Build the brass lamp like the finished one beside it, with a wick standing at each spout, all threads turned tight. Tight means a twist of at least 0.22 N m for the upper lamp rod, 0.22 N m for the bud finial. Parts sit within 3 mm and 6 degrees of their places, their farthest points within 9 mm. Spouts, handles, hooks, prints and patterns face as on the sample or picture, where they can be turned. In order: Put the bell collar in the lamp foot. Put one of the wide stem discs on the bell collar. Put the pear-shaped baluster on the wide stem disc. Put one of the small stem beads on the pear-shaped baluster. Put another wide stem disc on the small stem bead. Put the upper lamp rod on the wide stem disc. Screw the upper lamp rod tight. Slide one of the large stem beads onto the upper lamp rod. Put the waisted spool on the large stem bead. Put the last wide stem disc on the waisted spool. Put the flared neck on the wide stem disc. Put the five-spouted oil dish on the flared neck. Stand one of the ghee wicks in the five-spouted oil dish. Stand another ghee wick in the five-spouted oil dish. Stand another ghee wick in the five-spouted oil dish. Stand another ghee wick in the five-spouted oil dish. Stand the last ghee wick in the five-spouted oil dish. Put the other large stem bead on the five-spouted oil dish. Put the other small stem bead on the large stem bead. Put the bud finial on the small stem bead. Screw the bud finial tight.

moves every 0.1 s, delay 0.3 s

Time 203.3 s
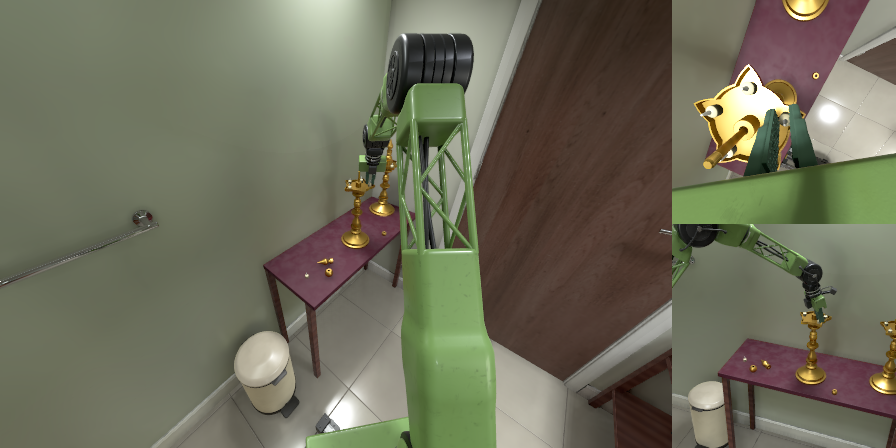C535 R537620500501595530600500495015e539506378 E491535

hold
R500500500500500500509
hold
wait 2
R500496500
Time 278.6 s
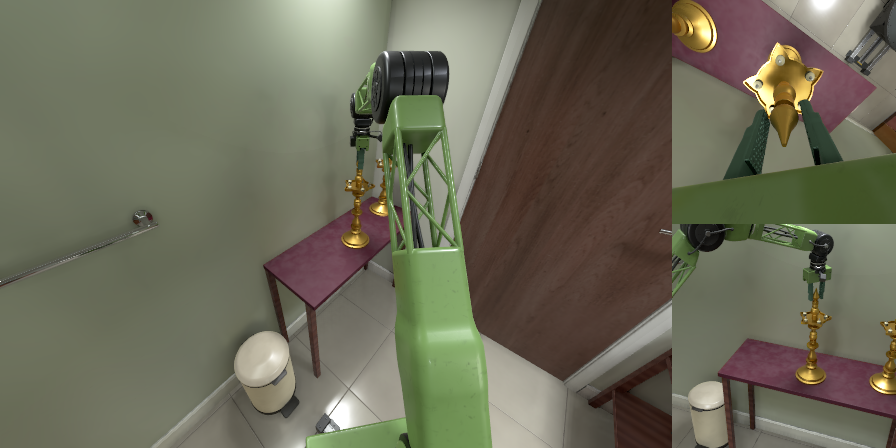C535 R525599497500600500513500401040e533511385 E491535

hold
R500500500500500500489
hold
hold
hold
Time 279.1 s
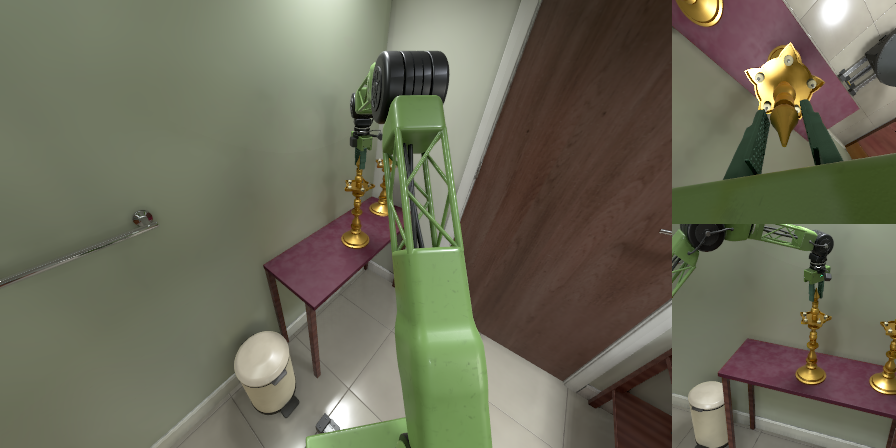C535 R525599497500600500532500405040e533511385 E491535

R500500500500504500500
R500500500500517500497
R500500500500529500500
R500500500500534500500
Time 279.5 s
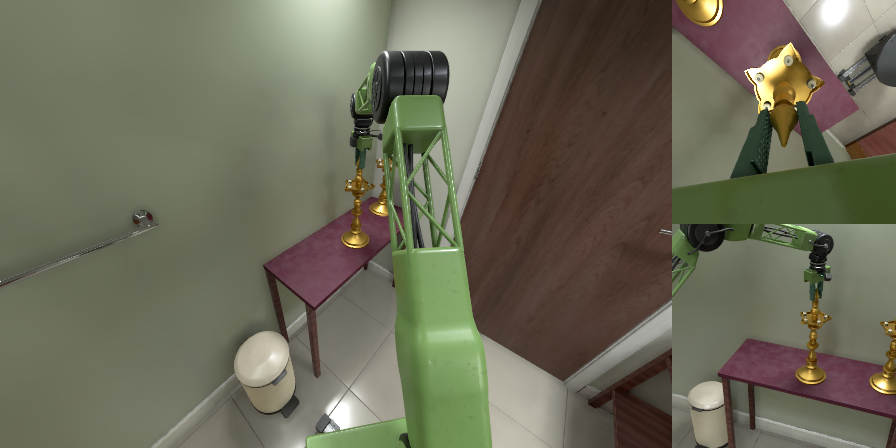C535 R525599497500600500532500405032e533511385 E491535

R500500500500535500500
R500500500500535500500
R500500500500535500500
R500500500500536500500
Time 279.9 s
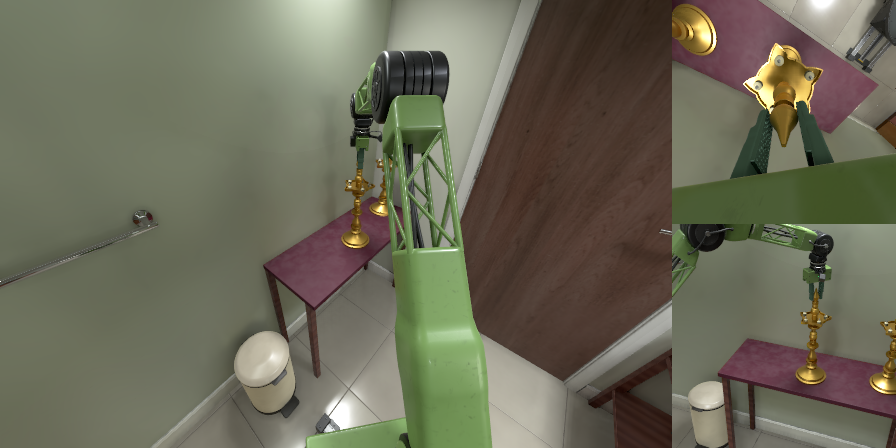C535 R525599497500600500496500400031e533511385 E491535

R500500500500532500500
R500500500500519500500
hold
hold
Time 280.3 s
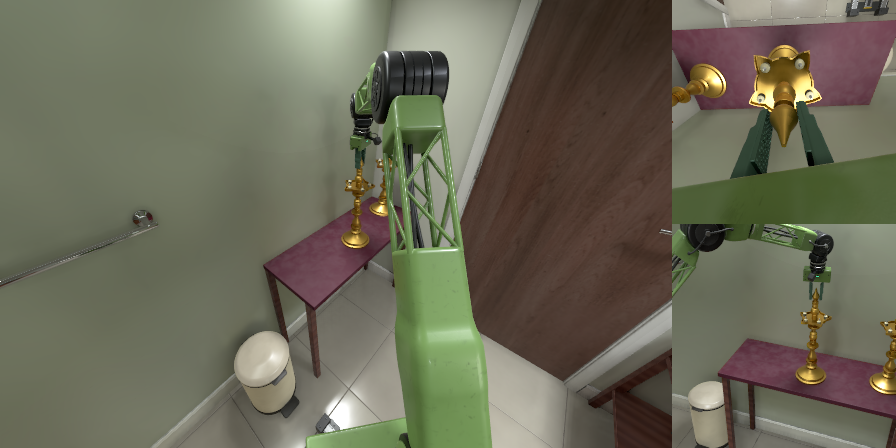C535 R525599497500600500445500416031e533511385 E491535

R500500500500501500509
hold
hold
hold
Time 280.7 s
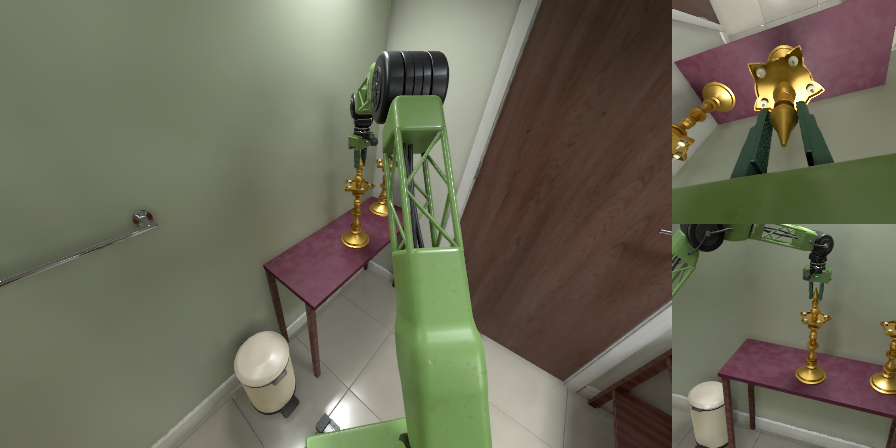C535 R525599497500600500432500426031e533511385 E491535

hold
hold
R500500500500500500460
hold
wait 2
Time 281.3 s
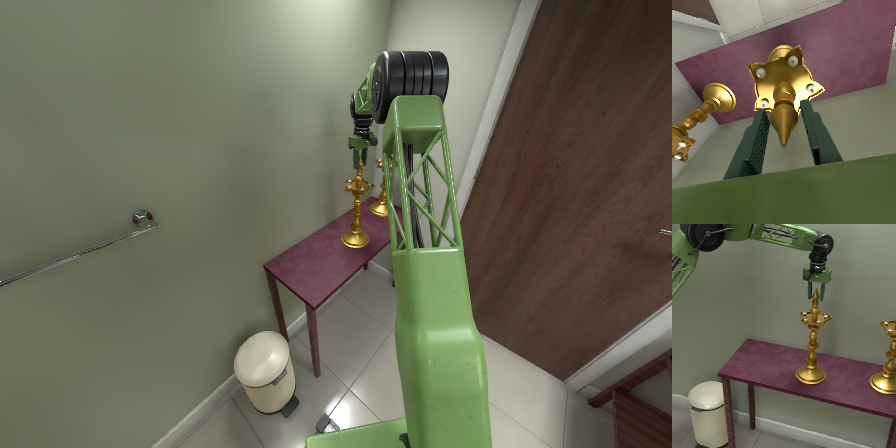C535 R525599497500600500432500427040e533511385 E491535

hold
hold
hold
hold
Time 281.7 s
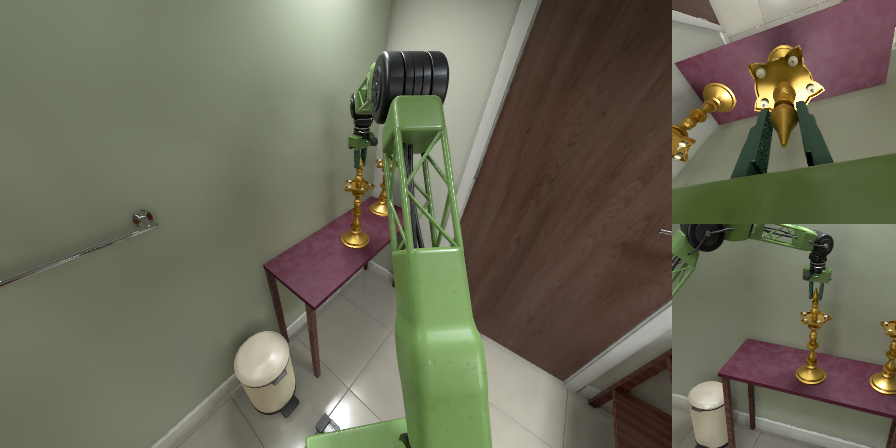C535 R525599497500600500432500427031e533511385 E491535

hold
R500502500
R500504500500501500500
R500504500500506500500
R500504500500511500500
R500504500500514500500
R500504500500514500500
R500504500500514500500
R500504500500513500500
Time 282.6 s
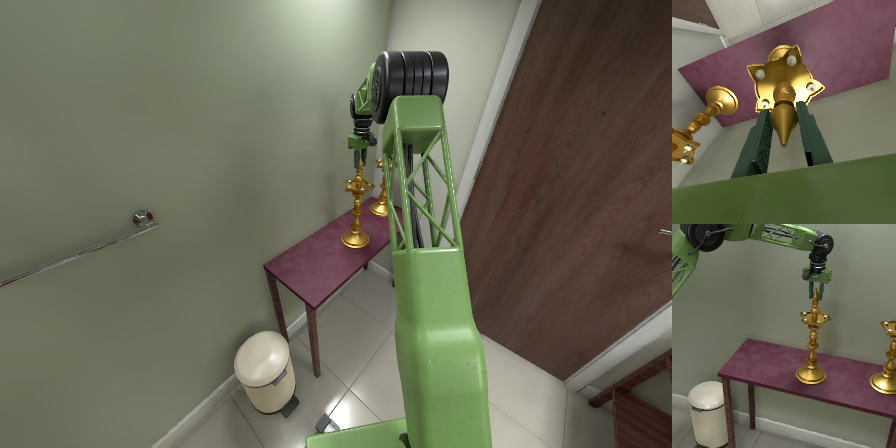C535 R525600497500600500427500432031e533511385 E491535

R500502500500509500500
R500500500
hold
hold
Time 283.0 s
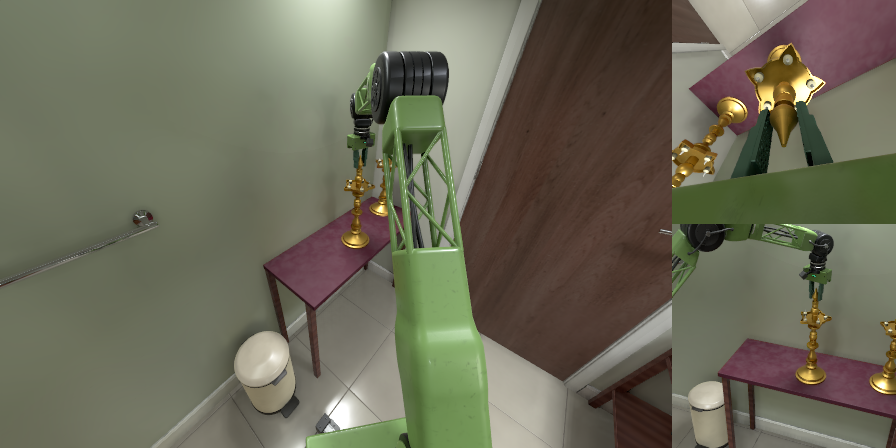C535 R525600497500600500415500447031e533511385 E491535

R500500500500501500510
hold
hold
hold
hold
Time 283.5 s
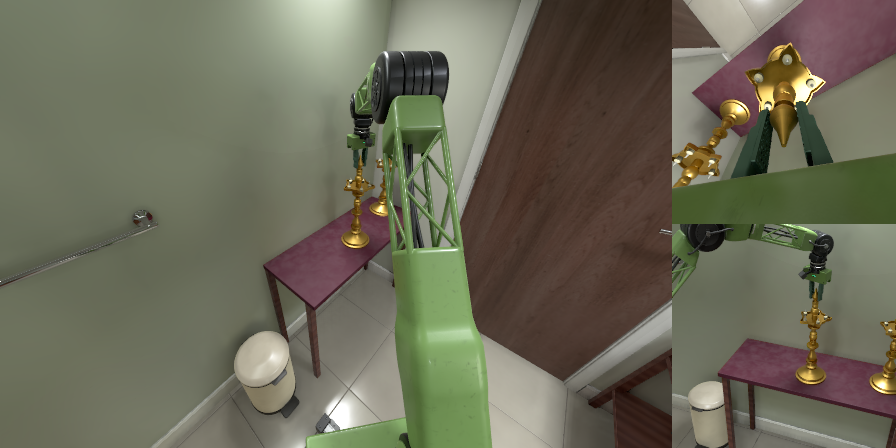C535 R525599497500600500414500449032e533511385 E491535

hold
R500500500500500500460
hold
hold
hold
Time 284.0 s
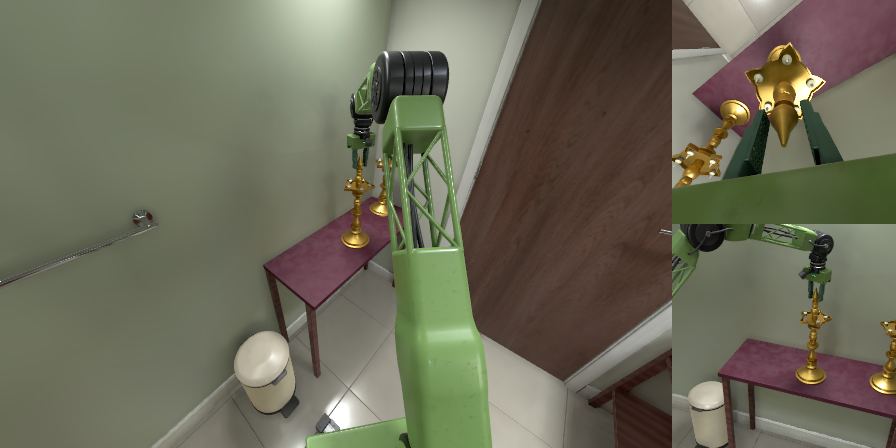C535 R525599497500600500413500450041e533511385 E491535

hold
hold
hold
hold
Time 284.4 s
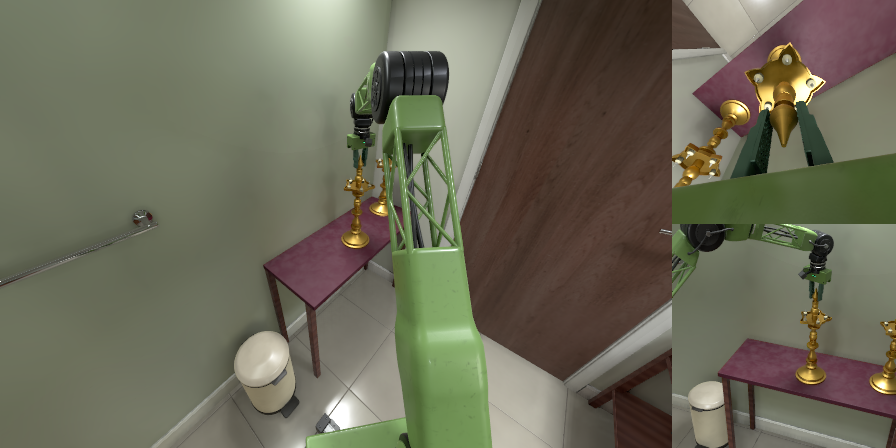C535 R525600497500600500413500450031e533511385 E491535

hold
R500499500500498500500
R500499500500495500500
R500499500500493500500
R500499500500493500500
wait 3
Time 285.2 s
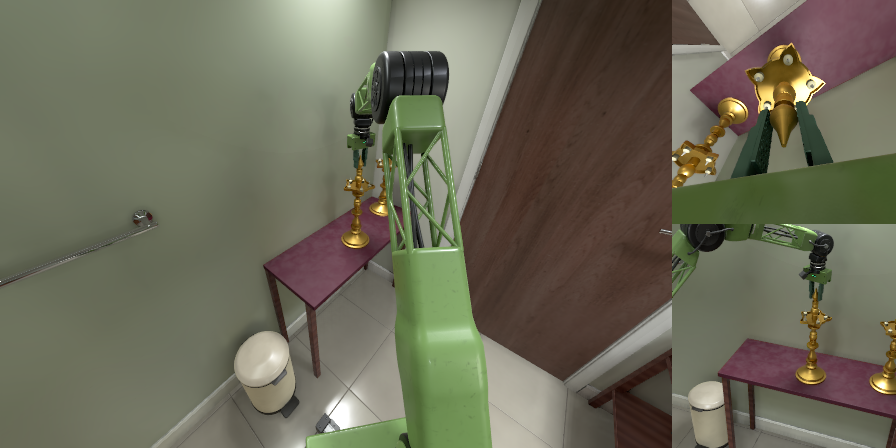C535 R525600497500600500416500446031e533511385 E491535

hold
hold
R500498500
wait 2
R500498500500495500500
R500498500500491500500
R500498500500490500500
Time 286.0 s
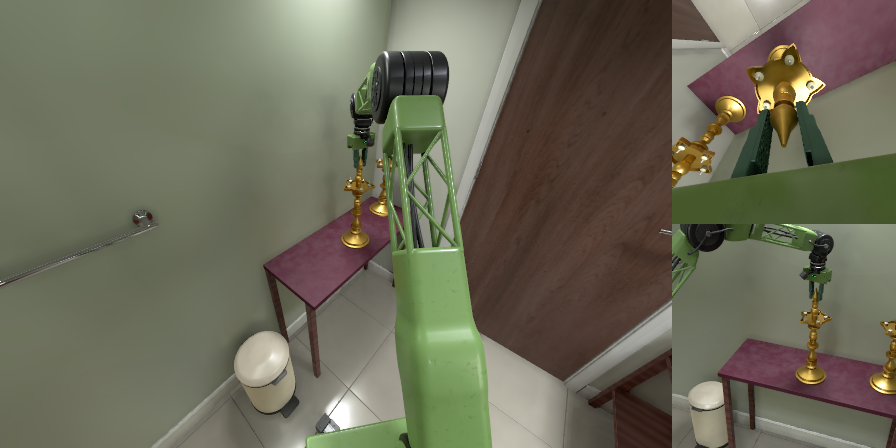C535 R525600497500600500418500443031e533511385 E491535

R500498500500491500500
R500498500500494500500
hold
hold
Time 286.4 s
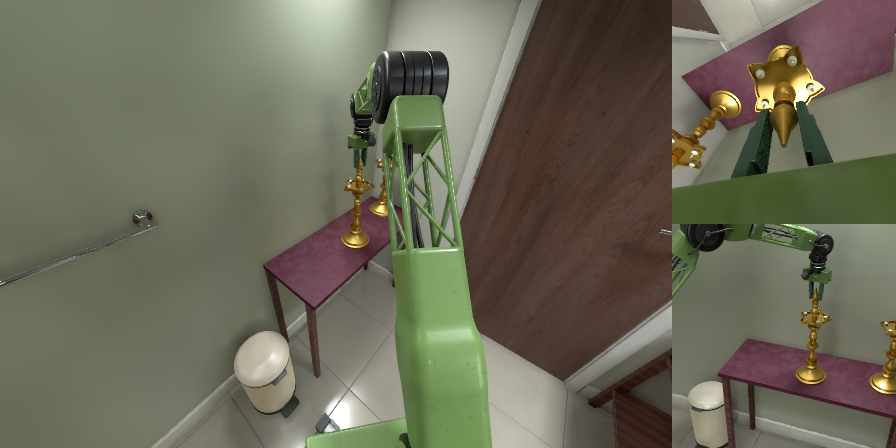C535 R525600497500600500424500434031e533511385 E491535

R500498500500487500500
R500498500500475500500
R500498500500471500500
R500498500500470500500
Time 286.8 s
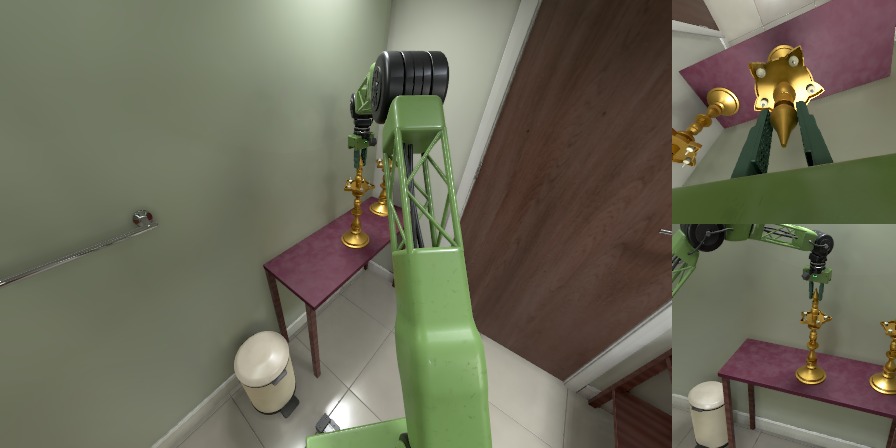C535 R525600497500600500428500430031e533511385 E491535

R500498500500470500500
R500498500500473500500
R500498500500483500500
hold
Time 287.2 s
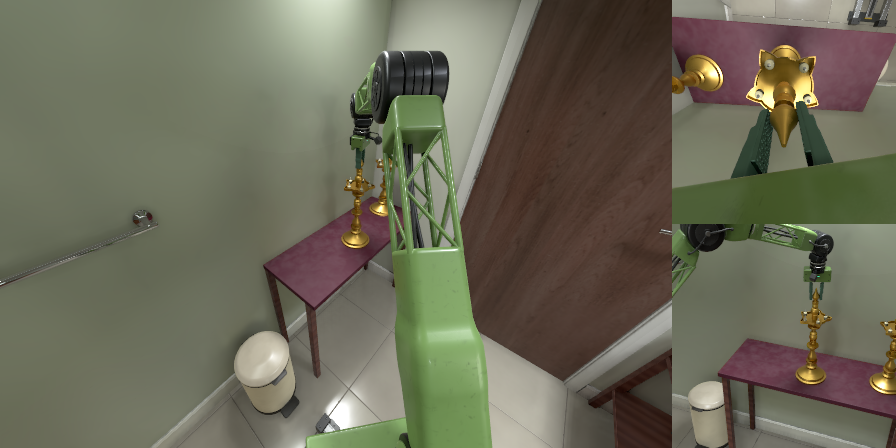C535 R525600497500600500465500406031e533511385 E491535

hold
R500498500500500500510
hold
hold
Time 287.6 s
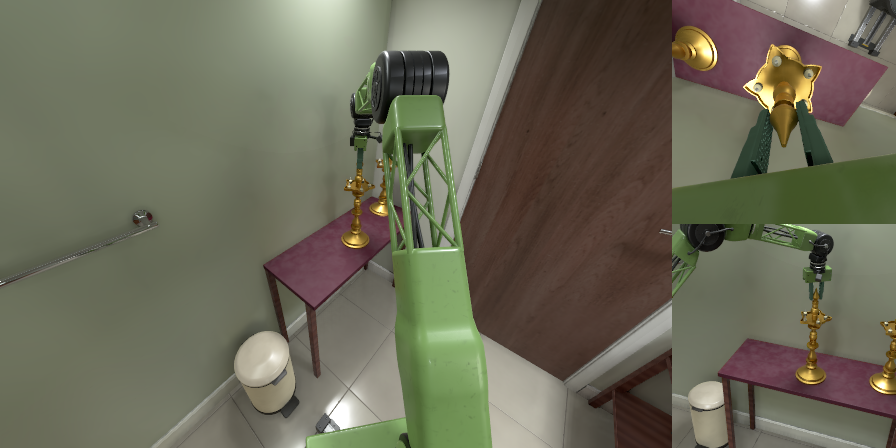C535 R525599497500600500485500401031e533511384 E491535

hold
hold
hold
hold
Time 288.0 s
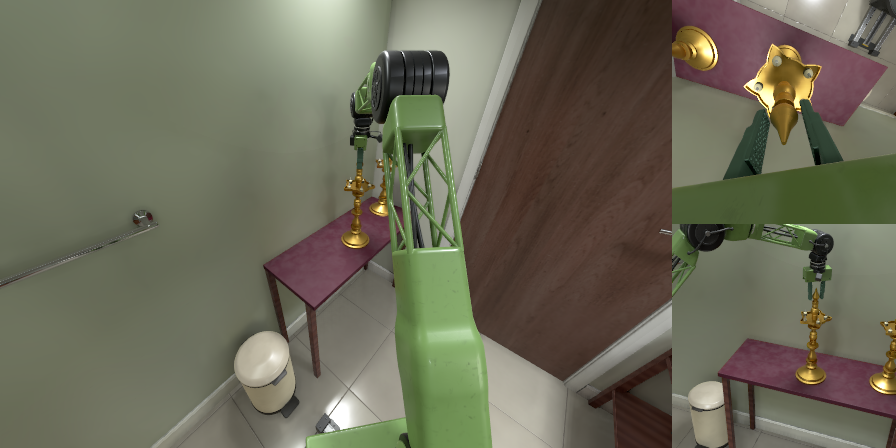C535 R525599497500600500485500401041e533511384 E491535

hold
R500501500
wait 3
R500493500
R500484500
R498473499
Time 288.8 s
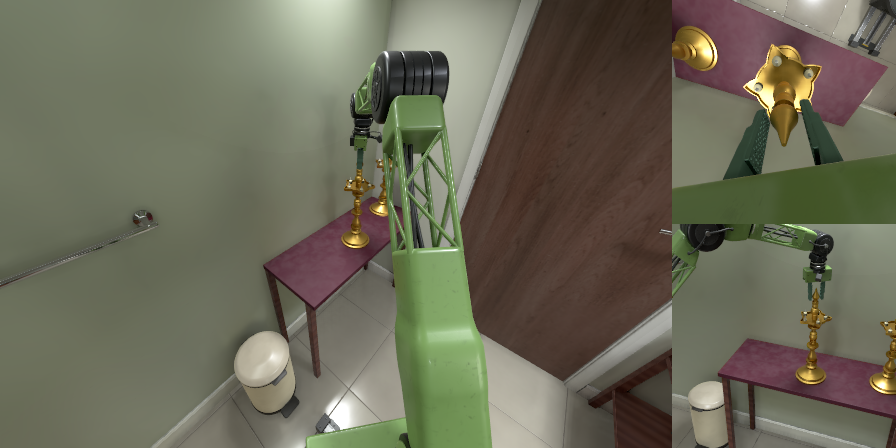C535 R525599497500600500485500401041e533511385 E491535

R496469499500498500500
R491477496501495499500
R485490493501492498500
R479503490501488497500
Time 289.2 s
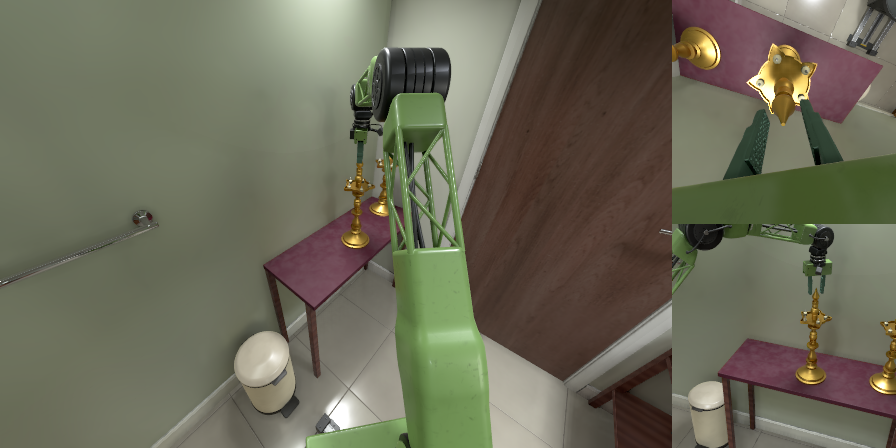C535 R524591497500600500486500401041e533510383 E491535

R478514489501484496500
R480522489501483496500
R484528492501483496500
R487532494501483495500
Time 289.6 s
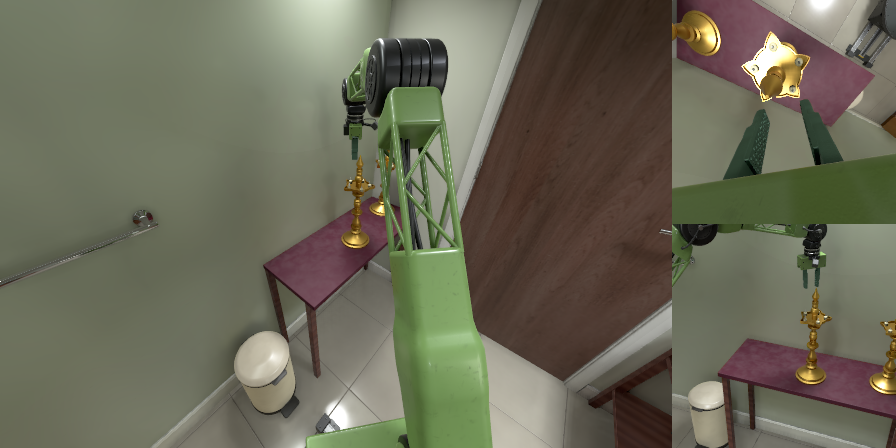C535 R517588494504600502501502400041e530507380 E491535

R489534495500483495500
R492533496500484496500
R495531498500487497500
R497522498500491498500
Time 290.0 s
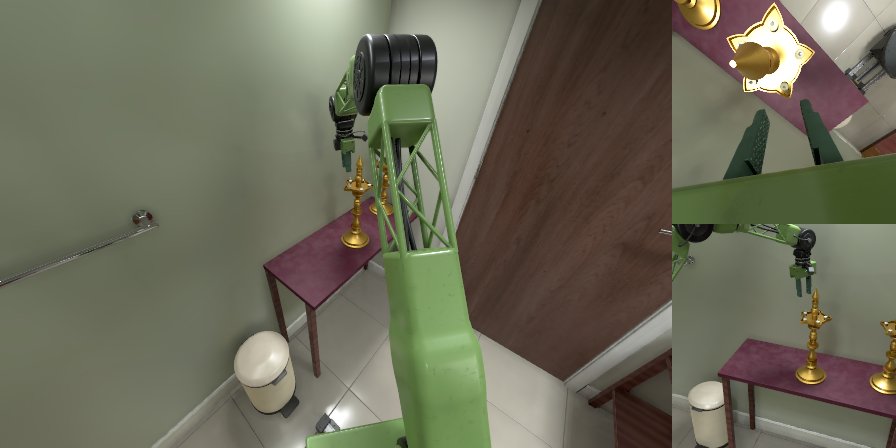C535 R510601490510599505527503404041e524506377 E491535

R499514499499494498500
R500506499
R500502500500499500500
hold
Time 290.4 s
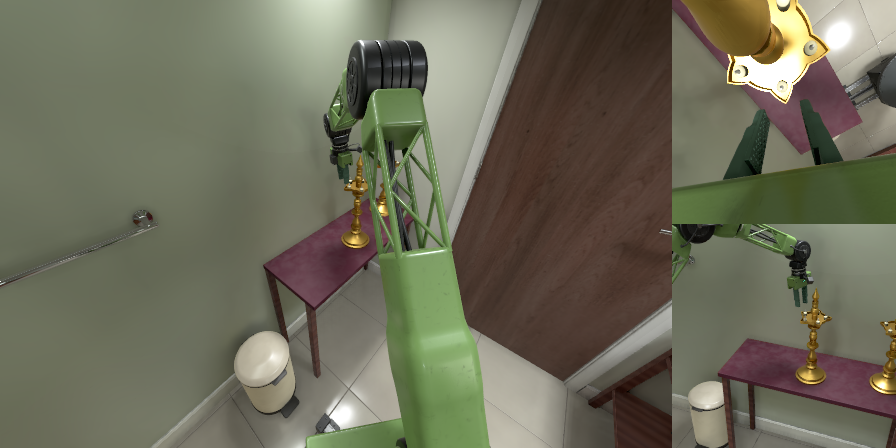C535 R508613489513599507544501410041e521508379 E491535

hold
R500506500500500500493
R500512500
R500516500
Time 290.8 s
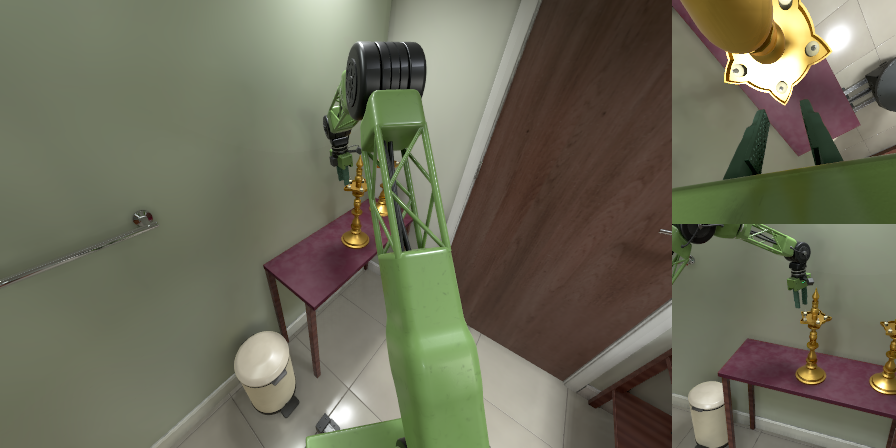C535 R508614489513599507546500411041e520508379 E491535

R500517500
R500516500
R500514500
R500507500
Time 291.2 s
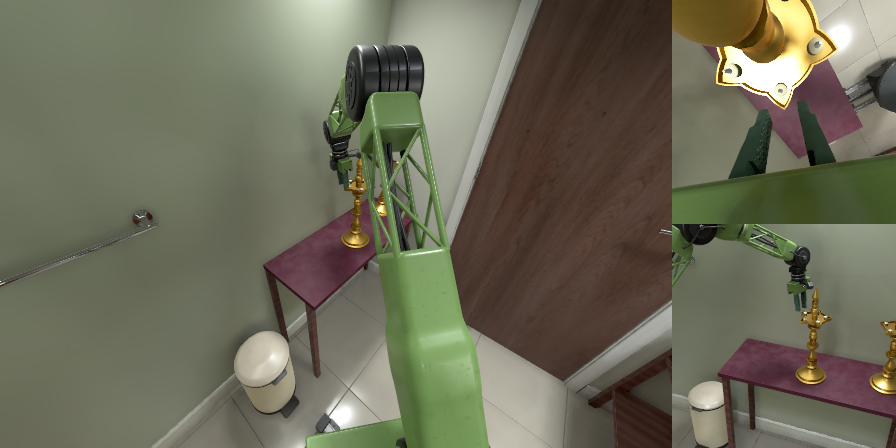C535 R508619489513599507546500411034e520509381 E491535

hold
hold
R500500500
hold
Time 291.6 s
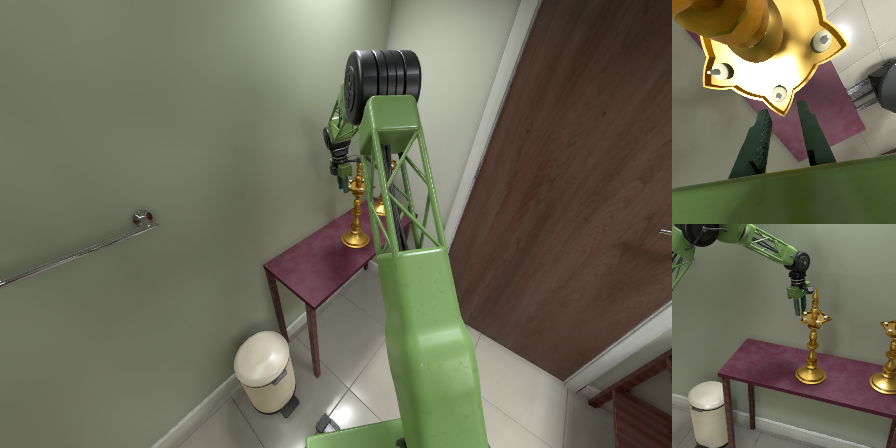C535 R508624489513599507546500411034e520511382 E491535

R500500500500500500485
hold
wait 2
R500500499500499500500
R501500498500497500500
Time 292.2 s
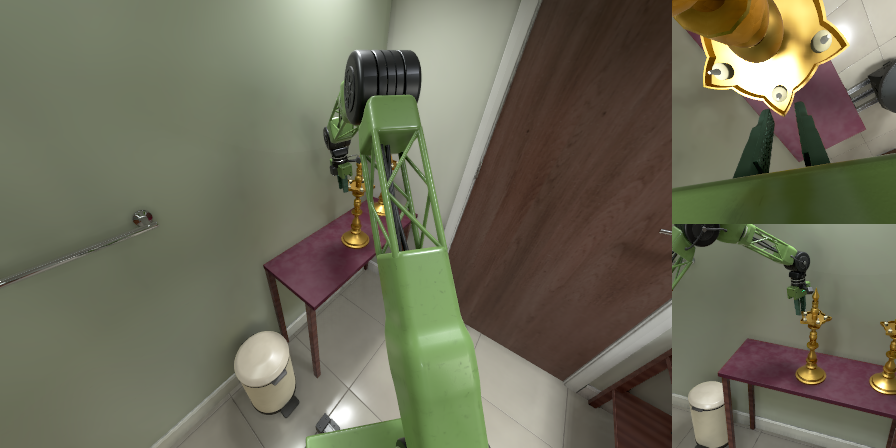C535 R508624489513599507546500411022e520511382 E491535

R501500498500496500500
R501500498500496500500
R501500497500496500500
R502500497500495500500
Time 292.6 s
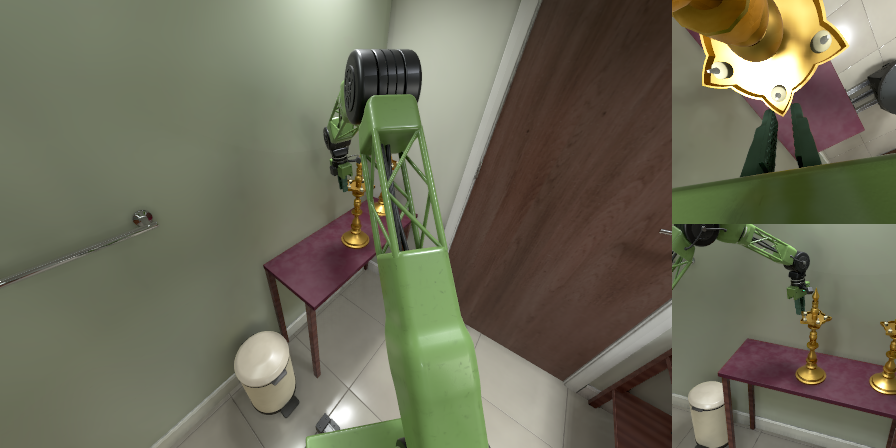C535 R508624489513599507548500412019e520511382 E491535

R502500498500496500500
R501500499
hold
hold
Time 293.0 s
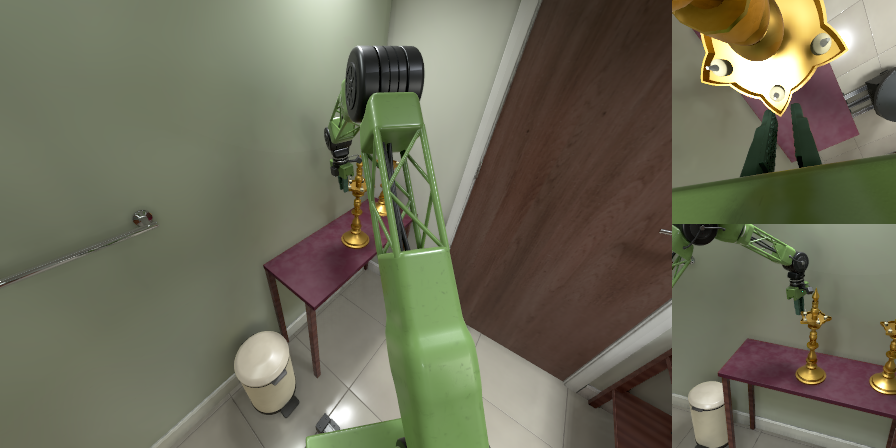C535 R509624488513599508553500415019e520509381 E491535

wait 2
R501500499500499500500
R501500499500497500500
R502500498500497500500
R502500498500497500500
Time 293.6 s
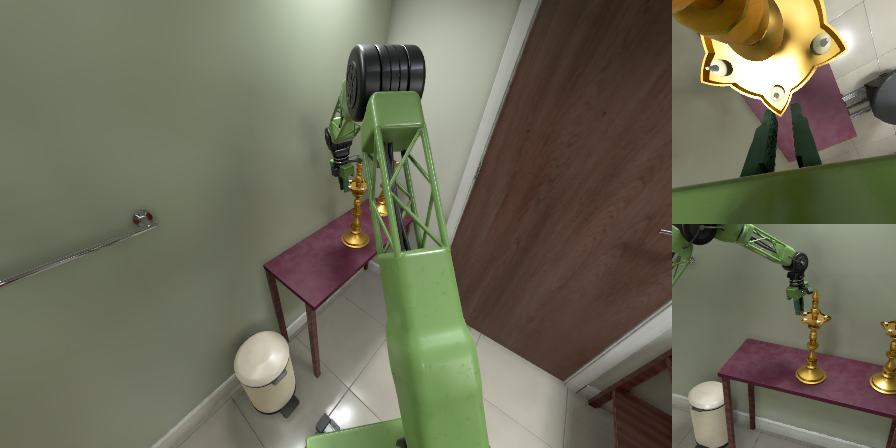C535 R509624487512599508555500416019e521509381 E491535

hold
hold
hold
R500500500500500500528
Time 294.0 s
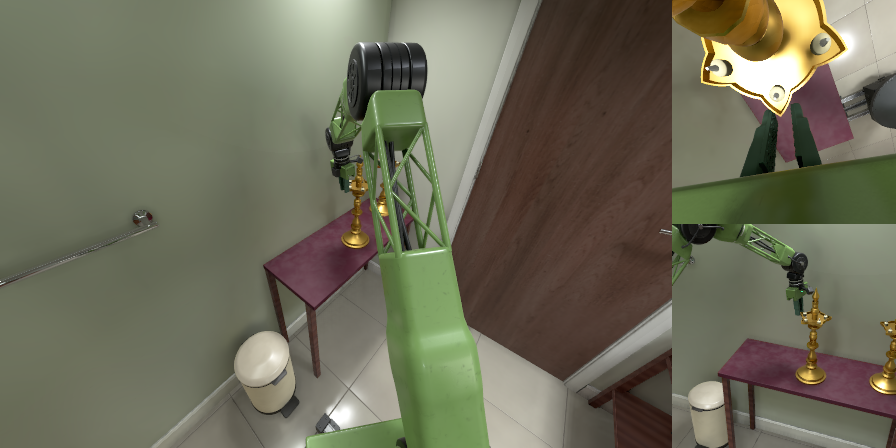C535 R510623487512599509558500419019e521508380 E491535

hold
hold
hold
hold
hold
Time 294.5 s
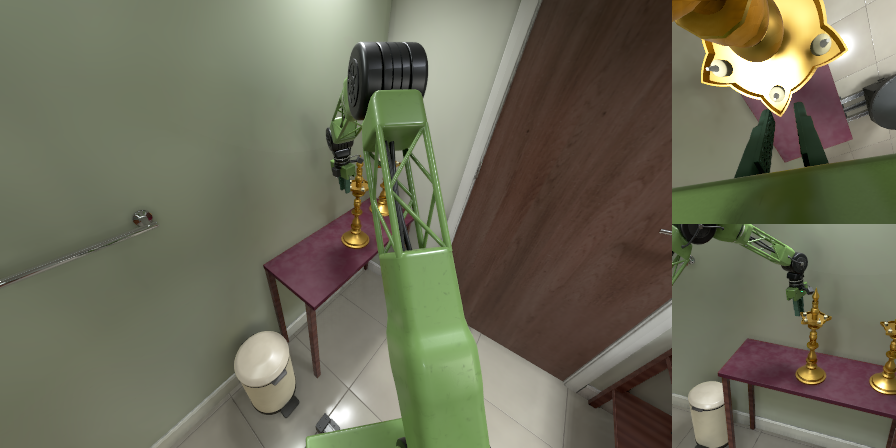C535 R510624487512599509559500419032e521508380 E491535

R500496500
R500489500
R502478501
R505466504499501501500
R511459507497503502500
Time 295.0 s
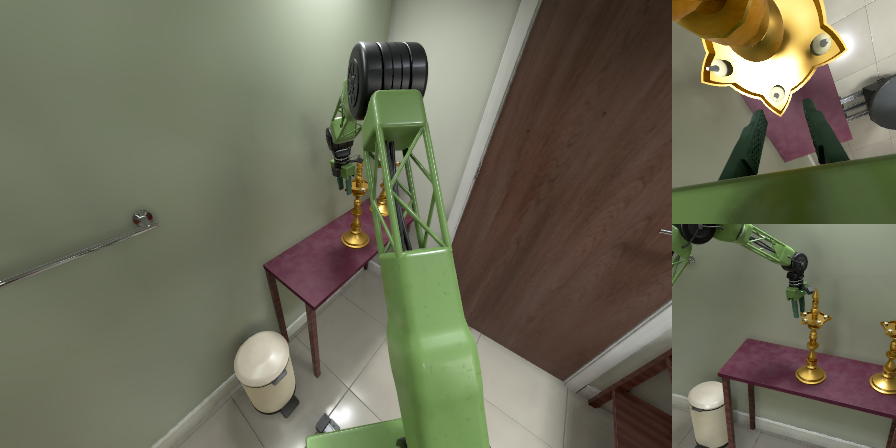C535 R510623487512599509559500419047e521508379 E491535

R517459511496504503500
R520460515497503504500
R521460515497503505500
R518465513497503505500
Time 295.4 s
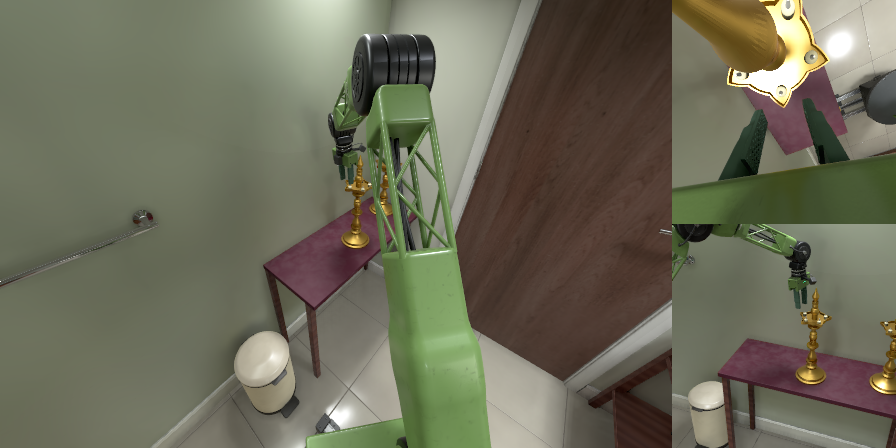C535 R512609488510599507557500418047e524506377 E491535

R516474511498502504500
R512487509498501503500
R508501507499501502500
R505514505
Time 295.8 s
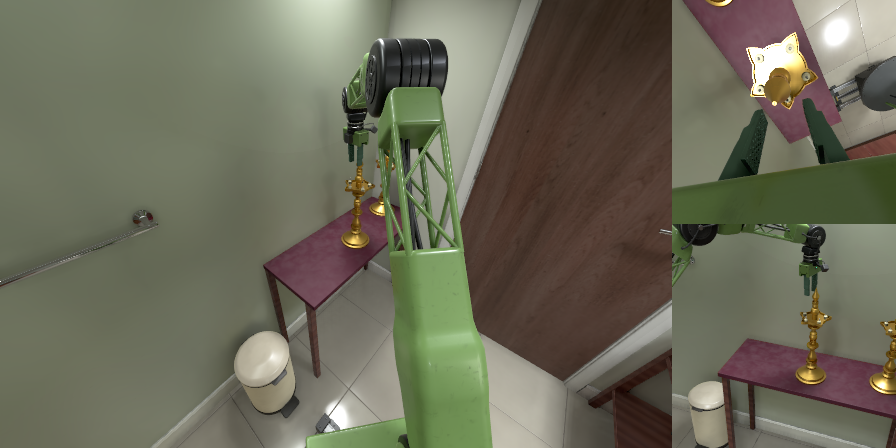C535 R521592494504600502553500415047e530508380 E491535

R502521501500500501500
R500522500
R500519500
R500511500
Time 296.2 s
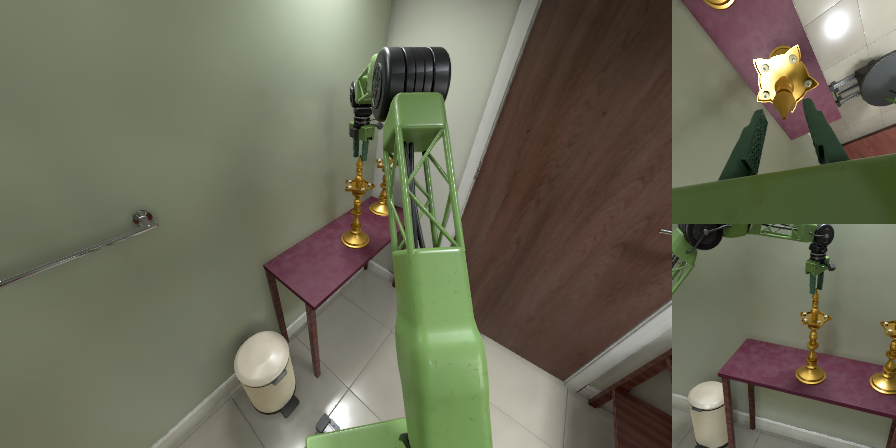C535 R525591497501600500552500415047e533510383 E491535

R500504500
hold
hold
hold
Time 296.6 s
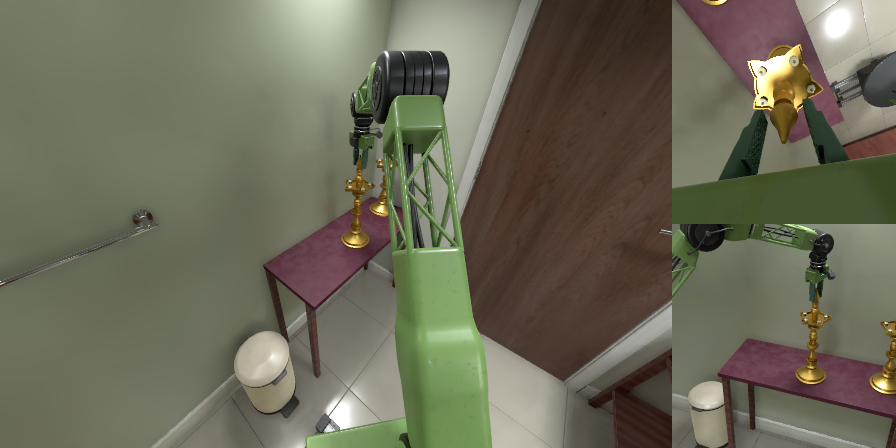C535 R525599497500600500552500415047e533511385 E491535

R500500500500500500460
R500500500500500500460
R500500500500500500460
R500500500500500500465
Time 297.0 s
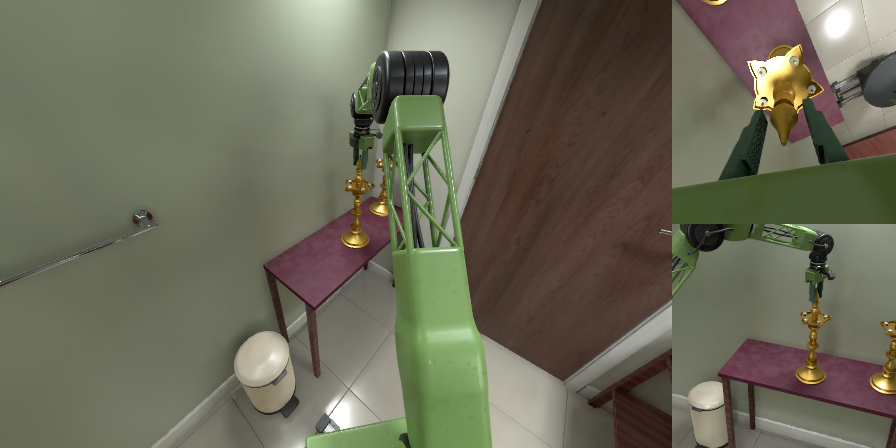C535 R525599497500600500552500415047e533511385 E491535

hold
hold
hold
hold
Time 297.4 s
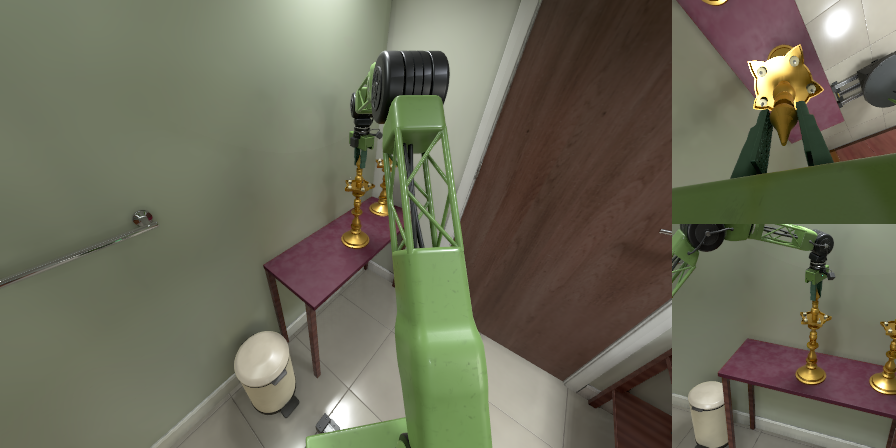C535 R525599497500600500552500415031e533511385 E491535

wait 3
R500500500500503500500
R500500500500510500500
R500500500500514500500
R500500500500515500500
R500500500500515500500
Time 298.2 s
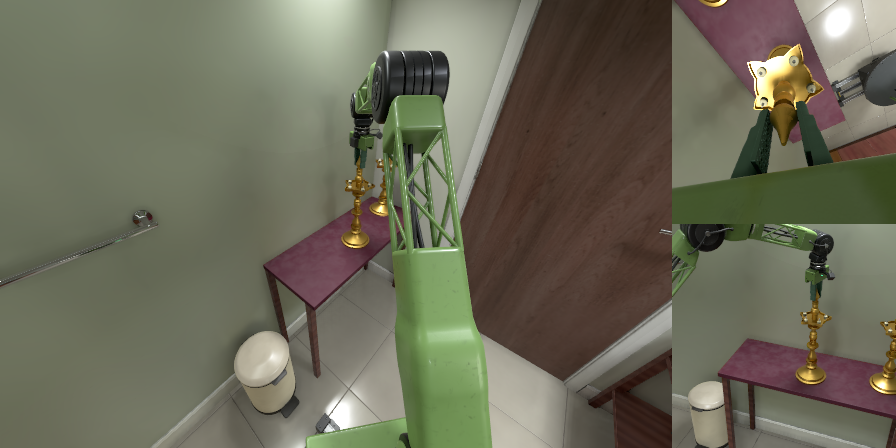C535 R525599497500600500549500413031e533511385 E491535

R500500500500515500500
R500500500500516500500
R500500500500516500500
R500500500500515500500
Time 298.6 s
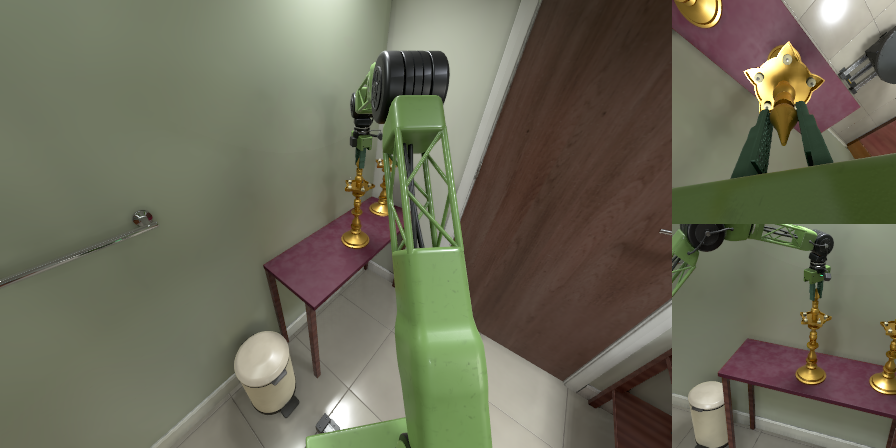C535 R525599497500600500528500404031e533511385 E491535

R500500500500513500500
R500500500500509500500
R500500500500506500500
R500500500500506500500
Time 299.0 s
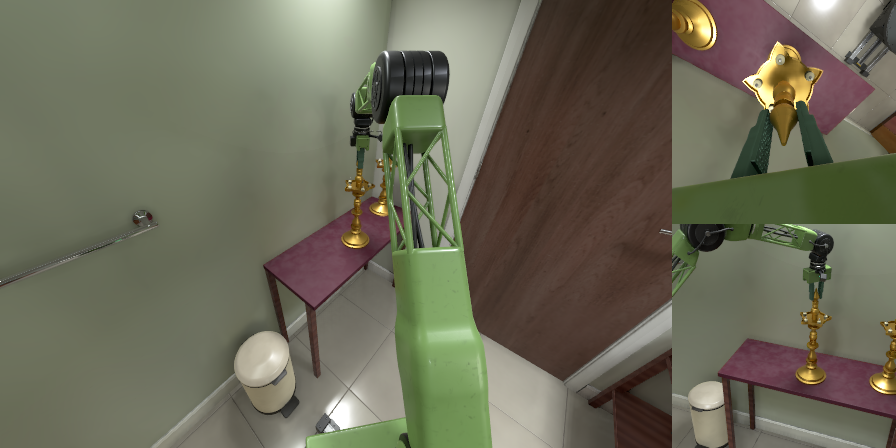C535 R525599497500600500505500400031e533511385 E491535

R500500500500506500500
R500500500500506500500
R500500500500506500500
R500500500500506500500
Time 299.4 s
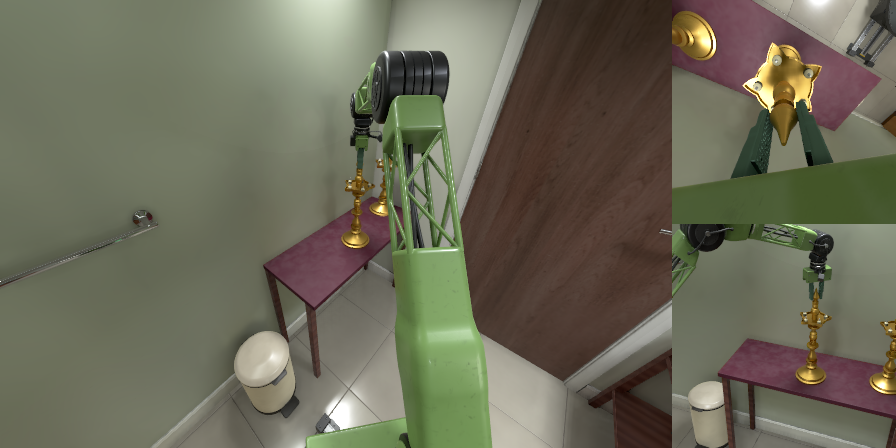C535 R525599497500600500496500400031e533511385 E491535

R500500500500506500500
R500500500500506500500
R500500500500506500500
R500500500500506500500
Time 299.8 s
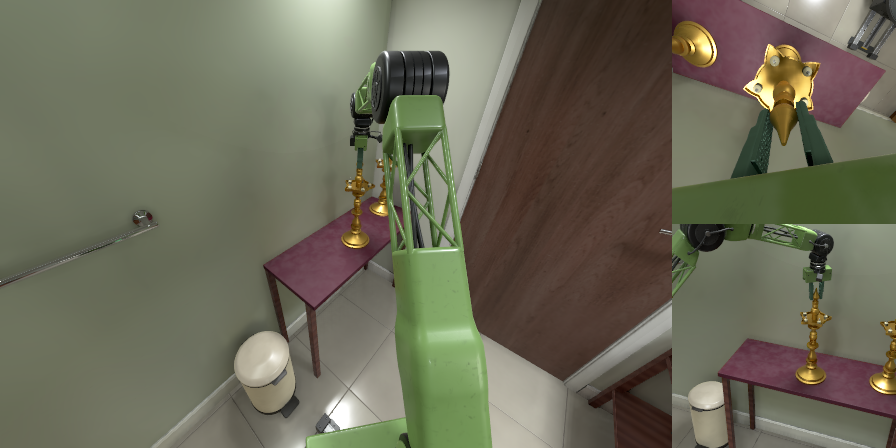C535 R525599497500600500488500401031e533511385 E491535

R500500500500499500500
R500500500500496500500
hold
hold
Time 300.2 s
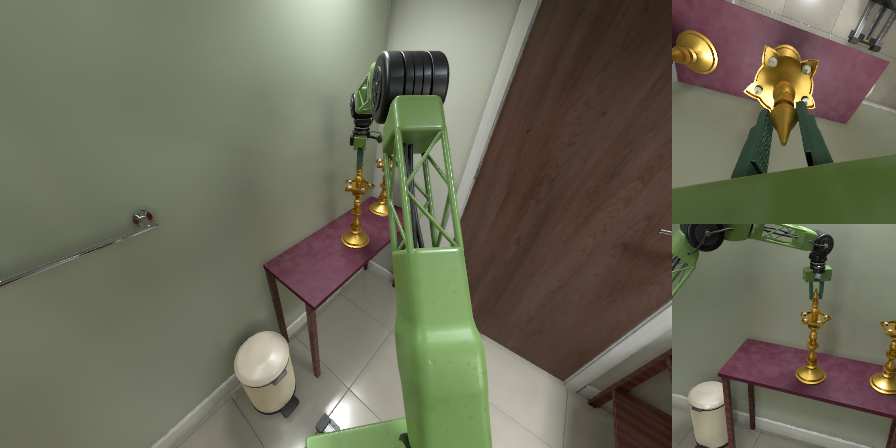C535 R525599497500600500481500402031e533511385 E491535

hold
R500500500500500500517
hold
hold
hold
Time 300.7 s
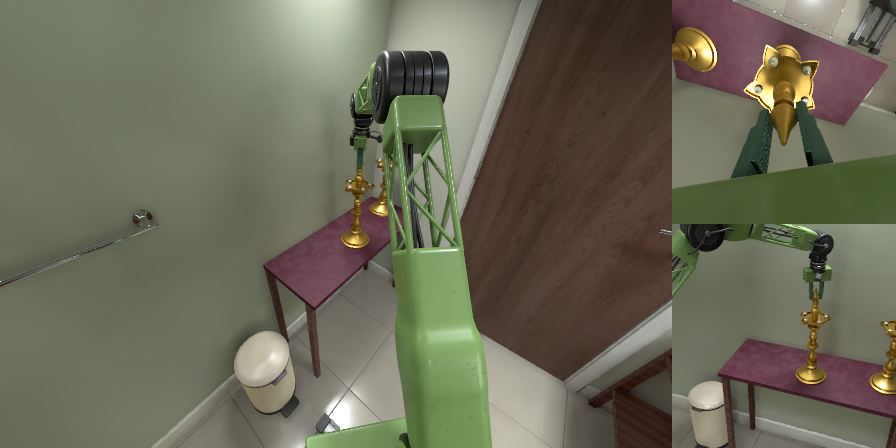C535 R525599497500600500484500401031e533511385 E491535

hold
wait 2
R500500500500495500500
R500500500500481500500
R500500500500470500500
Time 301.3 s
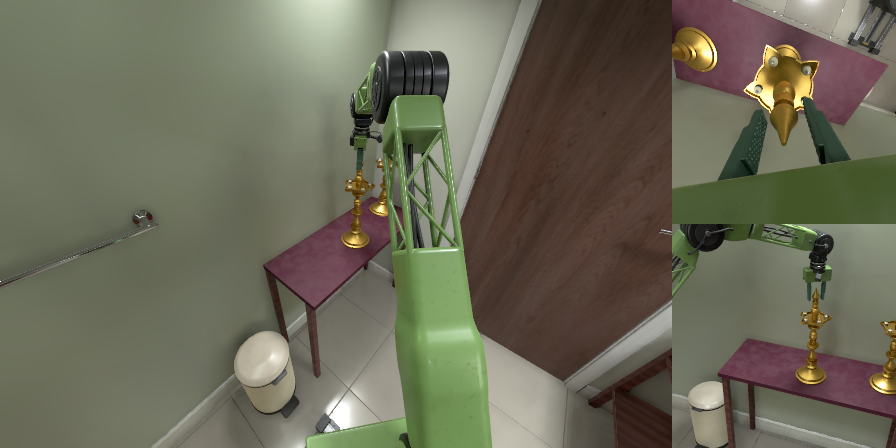C535 R525599497500600500484500401048e533511385 E491535

R500500500500466500500
R500500500500466500500
R500500500500470500500
R500500500500483500500
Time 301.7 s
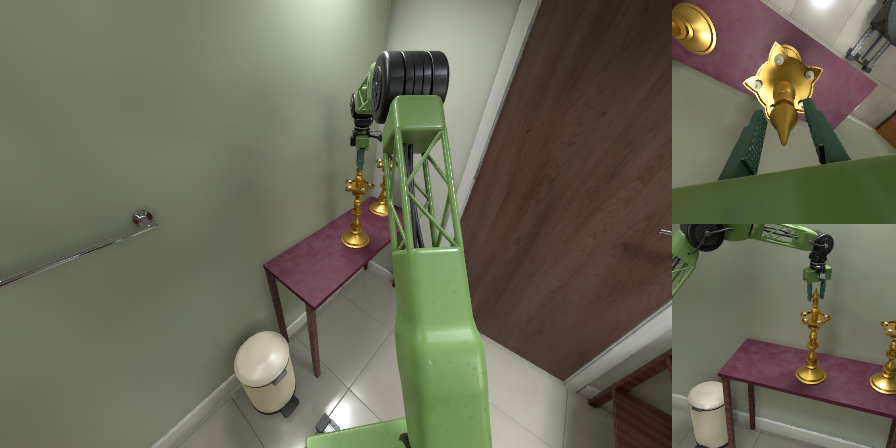C535 R525599497500600500509500400048e533511385 E491535

hold
hold
hold
hold
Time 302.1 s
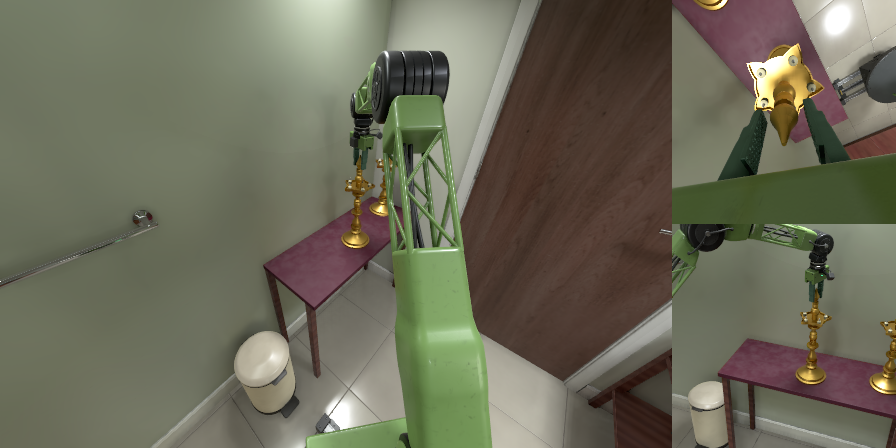C535 R525599497500600500548500413048e533511385 E491535

R500500500500500500460
R500500500500500500460
R500500500500500500460
R500500500500500500467
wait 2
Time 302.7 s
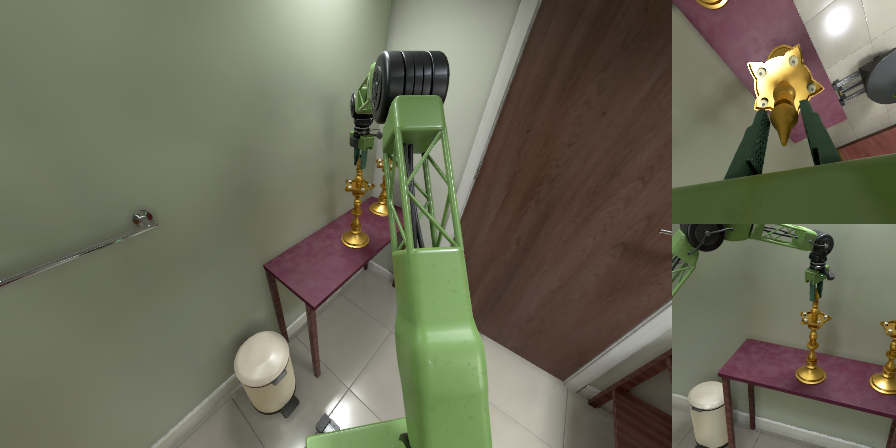C535 R525599497500600500549500413033e533511385 E491535

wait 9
R500500500500501500500
R500500500500505500500
R500500500500510500500
R500500500500511500500
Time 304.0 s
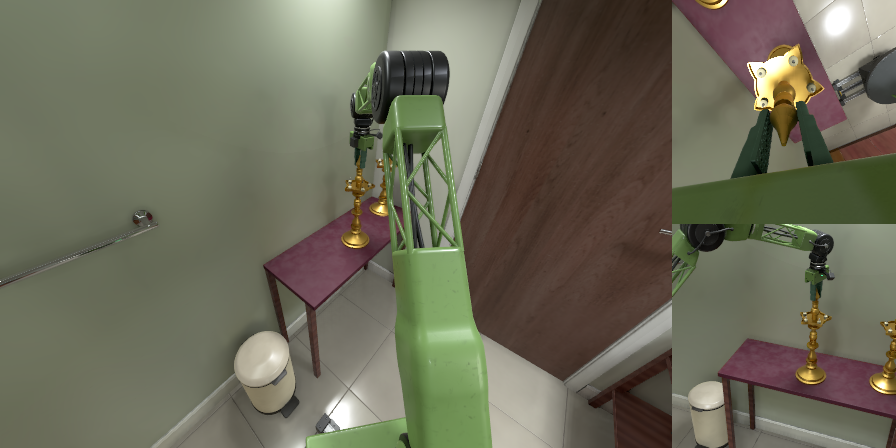C535 R525599497500600500549500413031e533511385 E491535

R500500500500497500500
hold
hold
hold
